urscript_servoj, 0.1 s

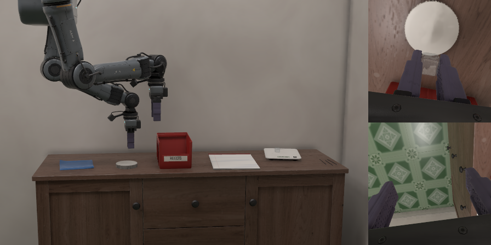R joints 8 -6 -38 90 0 -99 38, 390 33 1075, 0 0 -100, 0 100 0, 94. L joints -16 -5 15 89 2 -72 -16, 294 315 900, 0 0 -100, -4 100 0, 23. Torso joints 743. Base. Camera 247 -1971 1380, 13 98 -16, 99 -13 0
servoj([0.1309, -0.1032, -0.6681, 1.5659, 0.0085, -1.7326, 0.6666]) # right
rq_move(0) # right
servoj([-0.2838, -0.0922, 0.2606, 1.5480, 0.0408, -1.2491, -0.2710]) # left
rq_move(192) # left
set_torso([0.743])
set_base([0.000, 0.000, 0.0000])

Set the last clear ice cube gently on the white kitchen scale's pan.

servoj([0.1312, -0.1028, -0.6691, 1.5660, 0.0086, -1.7324, 0.6673]) # right
servoj([-0.3174, -0.1006, 0.2660, 1.7097, 0.0355, -1.3803, -0.2726]) # left
rq_move(200) # left
set_base([0.000, 0.000, 0.0001])
